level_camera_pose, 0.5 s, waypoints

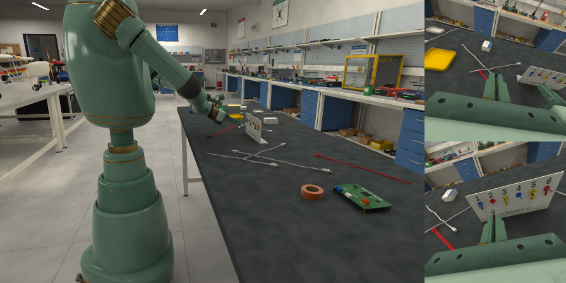R 127 285 1277, 90 41 17, 19 1 -98, 4. L 40 217 1444, 89 41 18, 19 0 -98, 5. Base. Camera 354, 0 29 96, 100 0 0
R532571569590541517519501402004 L510554611589541518519500402005 B500500500

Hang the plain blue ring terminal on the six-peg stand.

R534572569590541518519501402000 L510554611589541518519500402000
